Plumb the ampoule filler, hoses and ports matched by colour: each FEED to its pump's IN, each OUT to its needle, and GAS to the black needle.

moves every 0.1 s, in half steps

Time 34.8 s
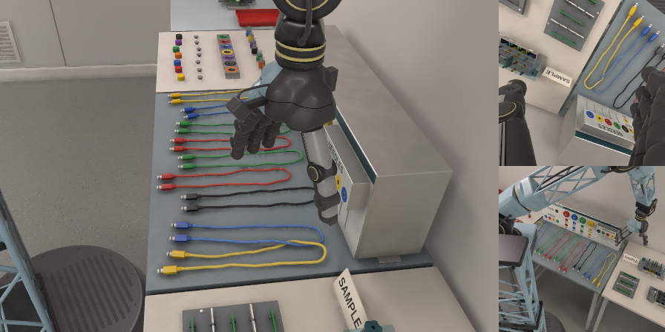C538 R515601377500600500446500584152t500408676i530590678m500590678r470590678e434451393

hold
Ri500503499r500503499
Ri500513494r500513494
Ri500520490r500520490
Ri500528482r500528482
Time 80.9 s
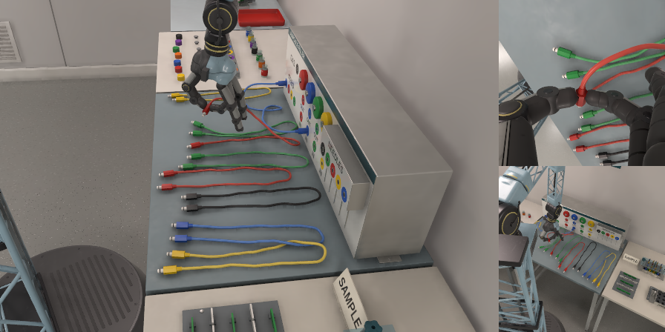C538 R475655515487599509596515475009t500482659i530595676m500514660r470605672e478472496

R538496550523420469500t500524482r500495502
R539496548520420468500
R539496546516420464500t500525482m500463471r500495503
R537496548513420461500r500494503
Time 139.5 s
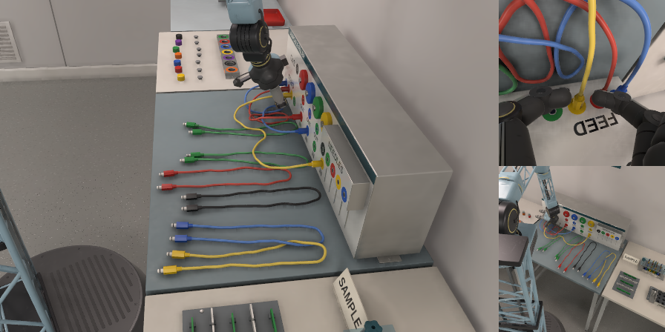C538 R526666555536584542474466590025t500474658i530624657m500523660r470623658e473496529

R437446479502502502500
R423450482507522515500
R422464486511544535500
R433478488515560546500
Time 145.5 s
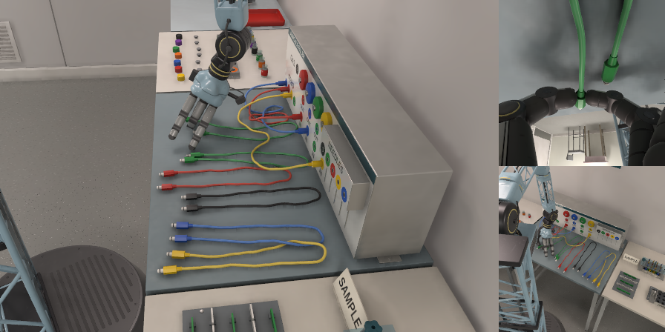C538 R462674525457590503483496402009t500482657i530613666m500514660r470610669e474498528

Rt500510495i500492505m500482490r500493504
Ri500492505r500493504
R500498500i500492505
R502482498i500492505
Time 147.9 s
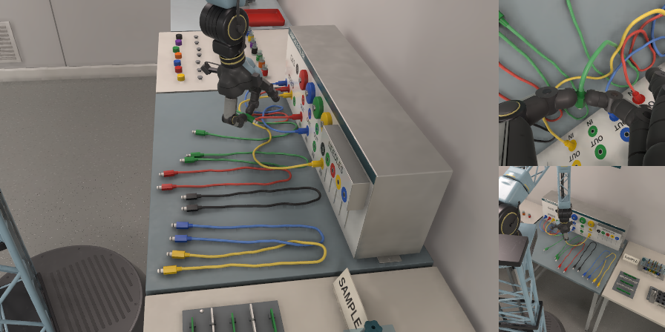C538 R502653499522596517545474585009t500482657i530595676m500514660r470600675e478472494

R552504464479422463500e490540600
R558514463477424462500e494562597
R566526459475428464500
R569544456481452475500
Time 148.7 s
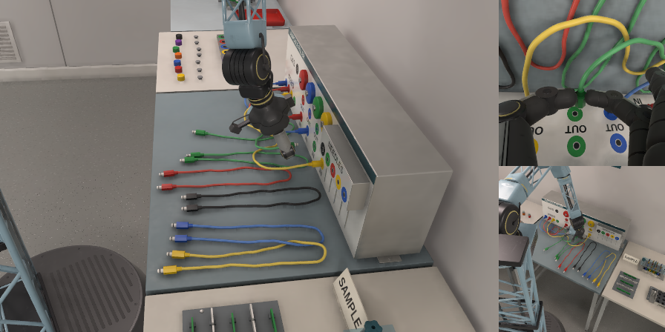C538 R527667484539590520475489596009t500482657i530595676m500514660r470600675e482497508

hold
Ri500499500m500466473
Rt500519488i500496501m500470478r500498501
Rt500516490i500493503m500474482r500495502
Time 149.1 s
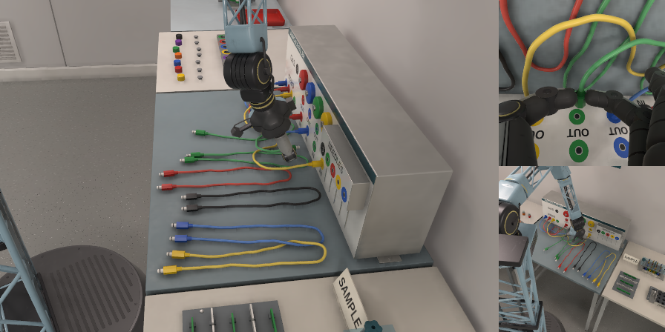C538 R528668484539590520475490596009t500482657i530593677m500514660r470599675e482498508

Rt500512493i500492503m500479487
Rt500510494i500497501m500482489
R502500498i500502499r500498500
Ri500505498
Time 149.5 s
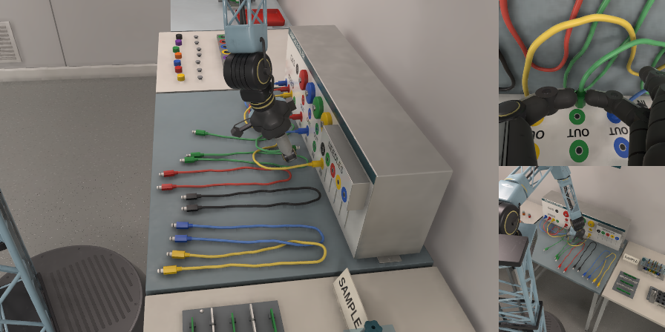C538 R528668484539590520475490596009t500481657i530588679m500514660r470594677e482498508

hold
Ri500504499
hold
R506500501
R522500506
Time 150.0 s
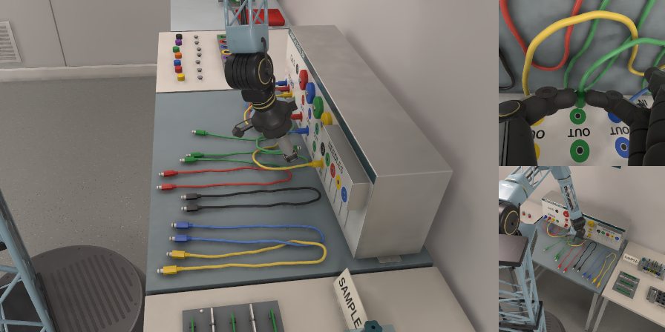C538 R529668484539590520475490596009t500481657i530594677m500514660r470593677e482499508

R534498508
R536498507
R532500506
R521500504t500514493i500500499m500478486r500501500
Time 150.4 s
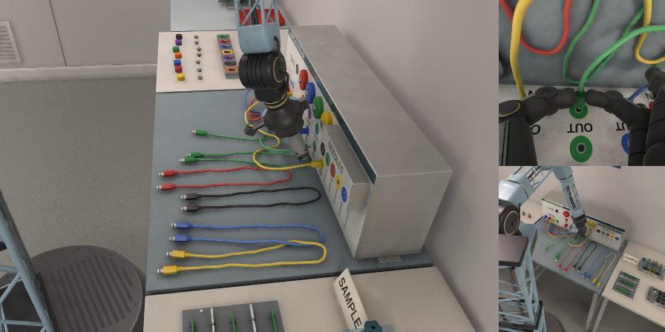C538 R536668486539590520475490596009t500481657i530595677m500514660r470593677e483499505

R514498501t500516491m500474483
R513498502t500519489m500471479
R513498502t500521487m500468476
R513500502t500523486m500465473
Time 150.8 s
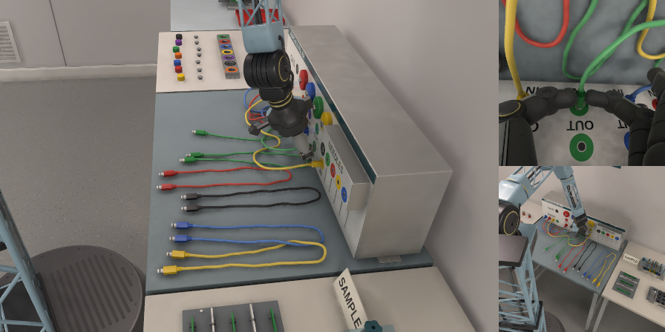C538 R538668486539590520475490596009t500482657i530597675m500514660r470595677e483499504

R516498501t500524485m500463471
R521498504
R522498506t500524484
hold
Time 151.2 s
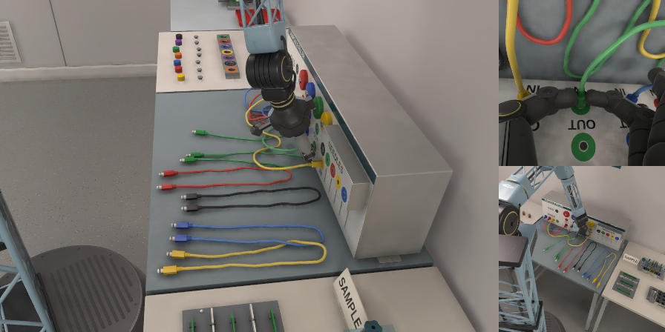C538 R539668486539590520474490596009t500482658i530597674m500514661r470595676e483499503

hold
R511498504
R507498503t500520488i500503499m500468477r500505498
R504500501t500510495i500516492m500484490r500518490
R500500500t500500499i500523486m500500498r500517490
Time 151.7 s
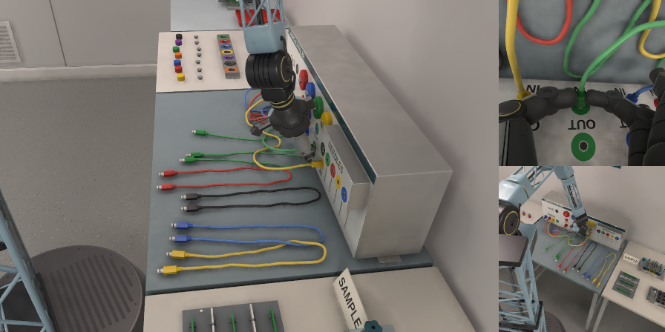C538 R539668486539590520474490596009t500482658i530602673m500514661r470601674e483499504

R490500500t500498500i500523484m500503499r500523484
R482500499i500518485m500504499
R478502502500498500500i500513488r500511491
R485502507502496500500i500509491m500501500
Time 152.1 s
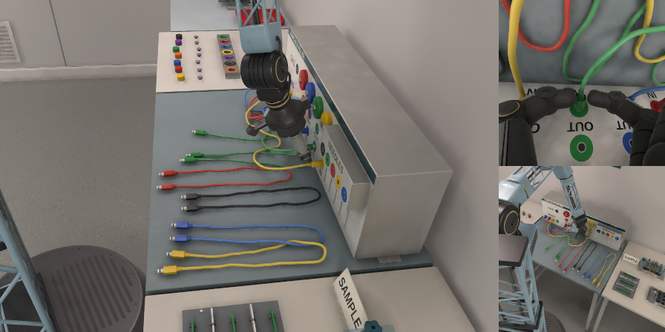C538 R536668486539590520474490596014t500480658i530625657m500518660r470623659e483499505

R493504505i500504496r500502498
Ri500500499
Ri500498502
hold
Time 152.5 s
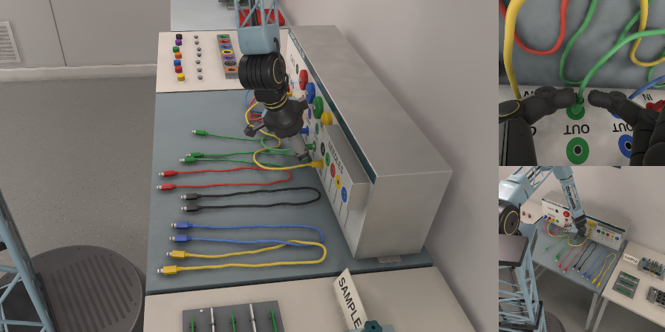C538 R535669487539589521473489596014t500480658i530624658m500518660r470624657e483499505

Rt500502500i500501499m500499500
R500502500t500505500m500496500
R500506500
R502504500t500504500i500501499m500496500
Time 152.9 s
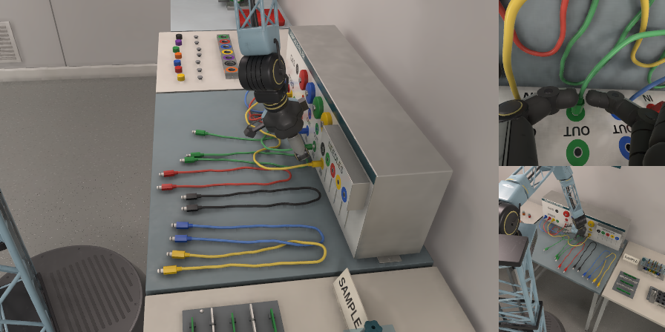C538 R535670486539590521473489596008t500484658i530623659m500515660r470624657e483500505

R504500501t500504500m500496500
R504496501t500498500m500496500
R504494499m500499500
R508492500t500501499i500501499m500497499r500499501
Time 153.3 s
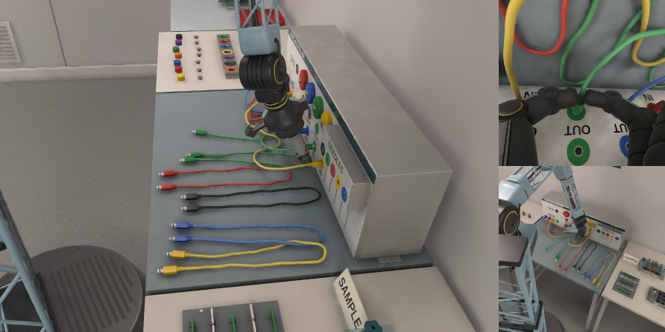C538 R536669486539590521473489596005t500483657i530623659m500512660r470624657e483499505

R513494504t500504498i500498501m500495497r500494505
R518496509t500506498i500494505m500493496r500493506
R525496512i500492507r500492506
R531494513t500504499i500493505r500492506
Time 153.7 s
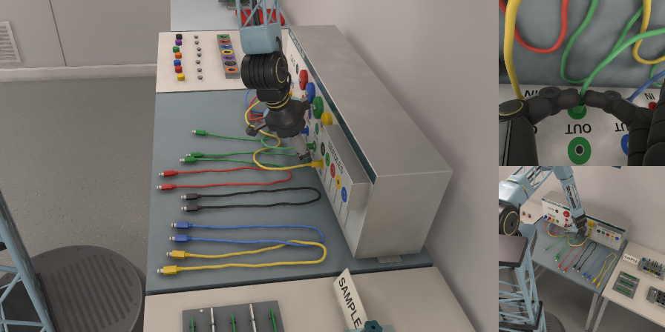C538 R537669486539590521474489596003t500485656i530614666m500511659r470617663e483499504

R537494513i500494504r500492506
R533496514i500495503r500492505
Ri500493504r500492505
R520494510i500493504r500492505
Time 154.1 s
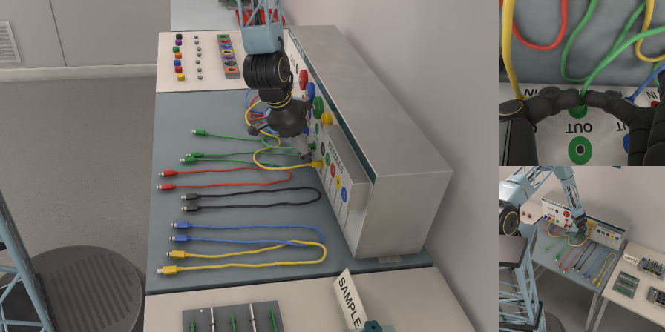C538 R538669486539590520475489596003t500485656i530607670m500512659r470607670e483499504

R507496505i500493504r500492505
R502498502i500493504r500492505
R498500500i500494503r500492504
R498500500
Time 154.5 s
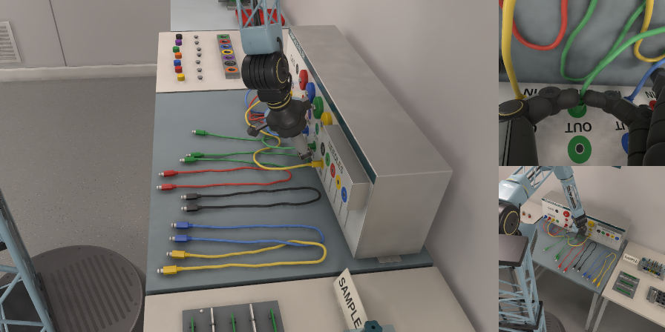C538 R537669487539589521474489596003t500485657i530600674m500511659r470598675e483499505

Ri500497501
Rt500503499i500497501m500496498r500498501
Rt500502500i500499500m500498499r500502499
Ri500502499r500504498
R498500500t500499500i500509495m500501499r500511494
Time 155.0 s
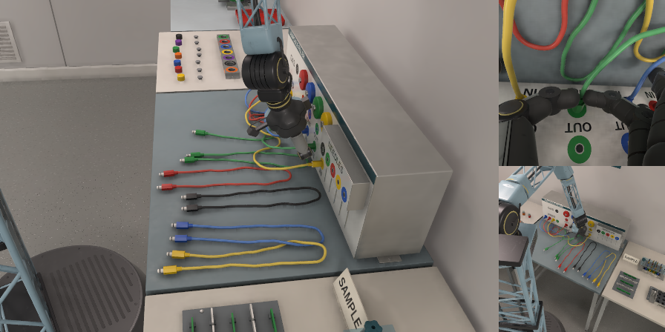C538 R537669487539590521473489596003t500485657i530598675m500512660r470596676e483499504

Rt500494501i500516490m500507500r500518489
Rt500490500i500516490m500511500r500523485
Rt500490501i500517488m500510501r500518487
Rt500494500r500511491
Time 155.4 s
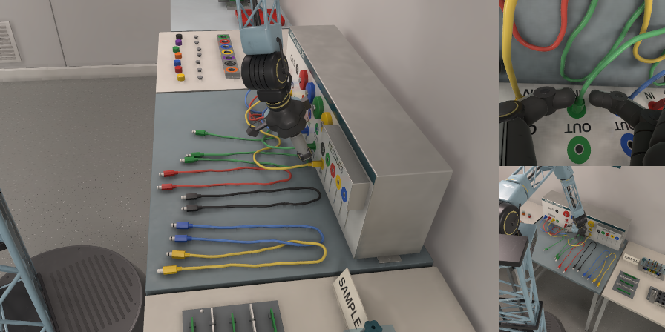C538 R537669487539590521473489596020t500477658i530616664m500521660r470621660e483499504

Ri500509493
Rr500505496
Ri500502498r500503497
Rr500504496
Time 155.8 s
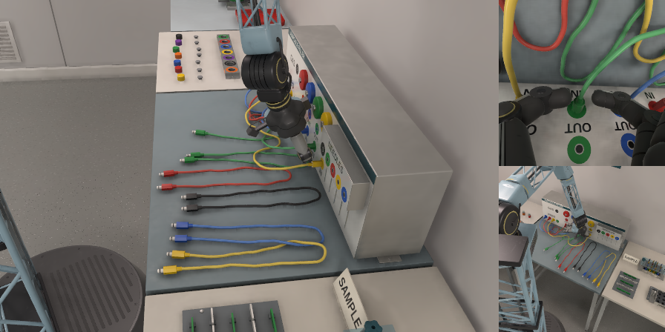C538 R537669486539590521473489596025t500475657i530625657m500523660r470624658e483499504

R498496498r500501499
R491484496
R480468493
R456452494
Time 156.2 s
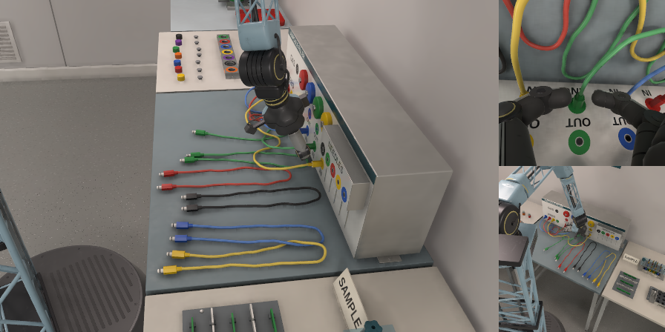C538 R535665486539589521473489596025t500475658i530624657m500523660r470625657e483496505

R432444496500504502500
R421452501508526513500
R420468505517550525500
R432482507523568534500
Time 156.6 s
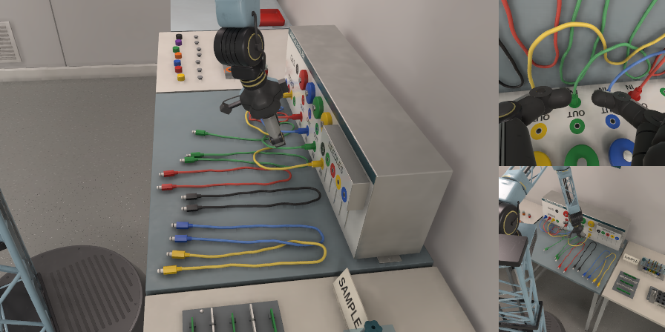C538 R519655486535591520494482598025t500475658i530624657m500523660r470625657e479482503

R443490513523576536500
R452494517521580537500
R455498521517580537500
R461502520515580538500
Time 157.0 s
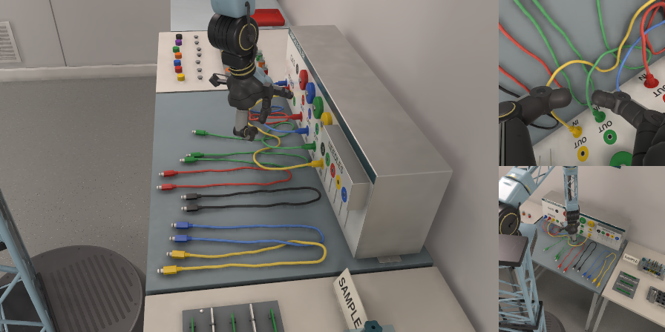C538 R507654489521596517555474580025t500475658i530624657m500523660r470625657e480472483

R463504519513582536500
R466506523509582535500
R466508525504582534500
R468508524502582532500
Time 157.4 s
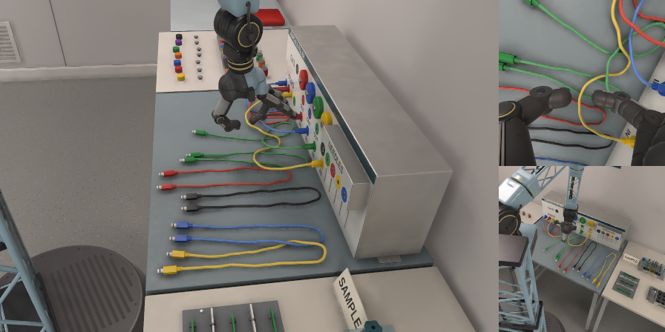C538 R499655493506599514595491529025t500475658i530624657m500523660r470625657e481473469

R470510524498582533500
R470510524494582532500
R471510528491582530500
R471512528487582529500
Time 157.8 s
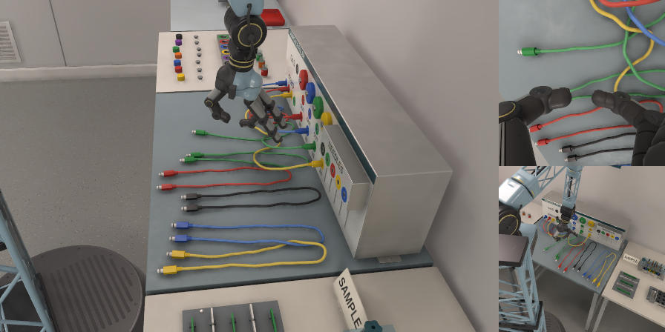C538 R492657499490599512593514465025t500475658i530624657m500523660r470625657e482476473

R470512526485582529500
R468512526481580528500
R467512529479580526500e499518571
R465512531474578525500e496522578
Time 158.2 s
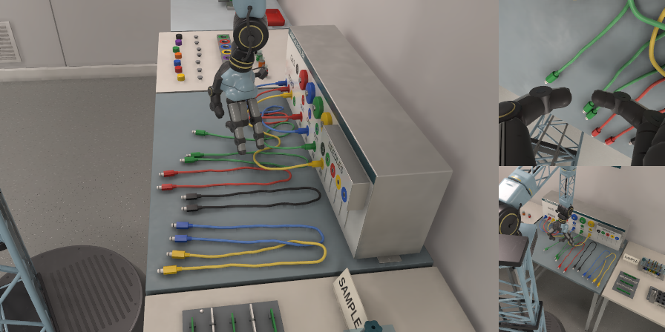C538 R484660505475596509550521416025t500475658i530624657m500523660r470625657e482480486

R463512531472576526500
R462514534470572524500
R464514533472564522500
R469512528477550517500
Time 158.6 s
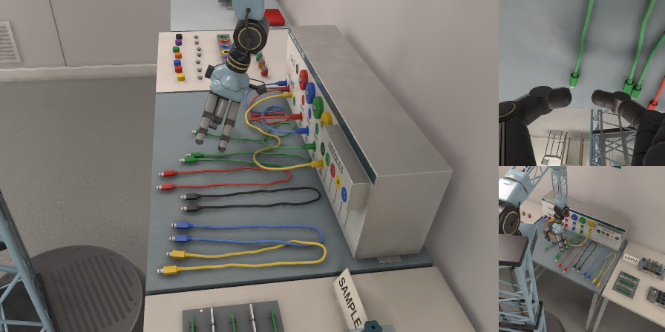C538 R476663512462592506494504400025t500475658i530624657m500523660r470625657e480486505

R473508521484532511500
R486504511491516506500
hold
hold
